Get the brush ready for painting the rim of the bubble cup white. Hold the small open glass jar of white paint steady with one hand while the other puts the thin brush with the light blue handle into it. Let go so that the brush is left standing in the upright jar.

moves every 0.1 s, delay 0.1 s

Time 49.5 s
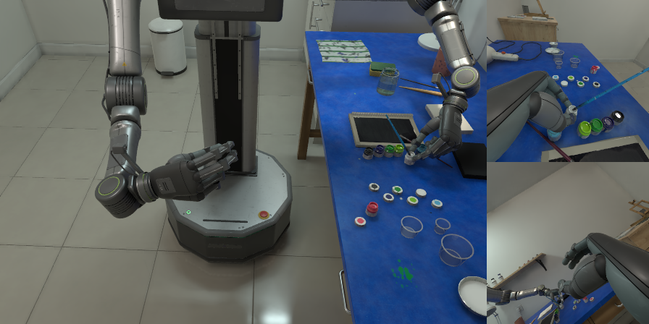C542 R488640414578497562554452430034t517530648i528581649m507582649r488548578l475546571e422647480 L625690469439579496493500600004t518459648i519427649m508447577r488450569l475452563e647611573

L503503501
hold
hold
hold
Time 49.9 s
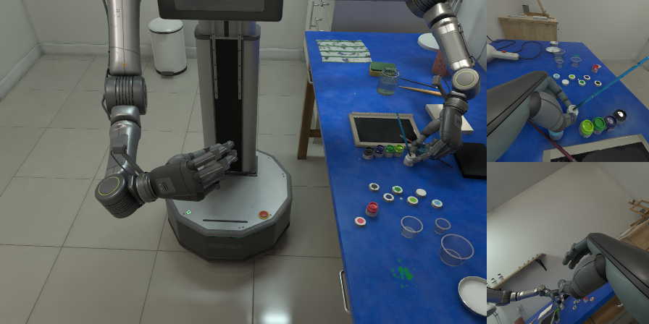C542 R488640414578497562554452430034t517530648i528581649m507582649r488548578l475546571e422647480 L626692469439579496493500600004t518460648i519427649m508447577r488450569l475452563e646613572

Lt500492498i500508498r500499499l500499499
Lt501491498i501509498m500500499r500499498
Lt500489497i501511497
Lt501488497i502512497m500499498l500500499
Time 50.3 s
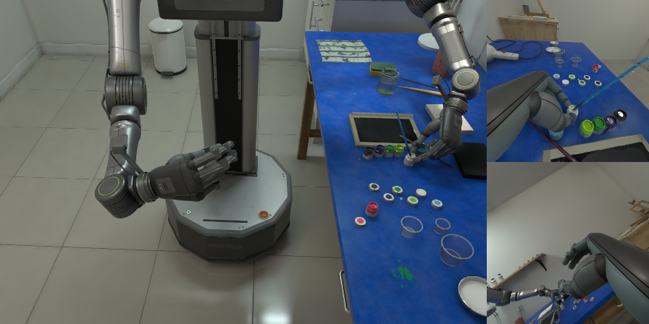C542 R488640414578497562554452430034t517530648i528581649m507582649r488548578l475546571e422647480 L626692469439579496493500600004t518459648i519427649m508447576r488449568l474451562e646613572

Lt501486496i502513496
Lr499499499
Lt500490497i501510497m500501502r500500501l500500501
Lt500498499i500502499m500499504r500500504l500500503
